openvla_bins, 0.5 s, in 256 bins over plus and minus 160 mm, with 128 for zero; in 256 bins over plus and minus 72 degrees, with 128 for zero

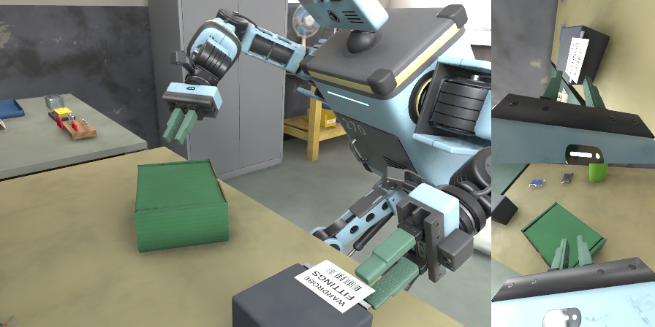R -141 -54 748, -31 83 -46, -93 -16 34, 17. L 143 137 427, -79 55 -26, 33 75 57, 40. Base. Camera 1143, 0 -93 -37

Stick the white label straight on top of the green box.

128 128 128 128 128 128 39 127 129 127 128 128 128 1 128 128 128
